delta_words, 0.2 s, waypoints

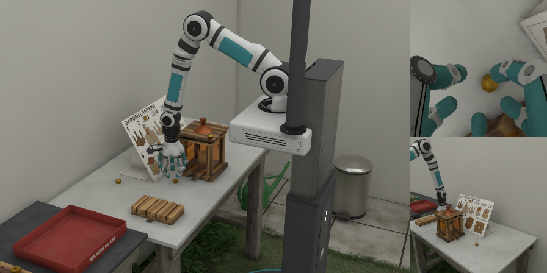R -145 1008 1898, 0 100 0, 52 0 86, 50, tips 0 -33 147, 31 -10 147, 20 27 147, -19 27 147, -31 -10 147. Base. Camera 1073, 0 41 91, 100 1 0

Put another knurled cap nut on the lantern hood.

R left 1 away 1 open 1t500501500i500500500m500500500r500500500l500500500 B500500500
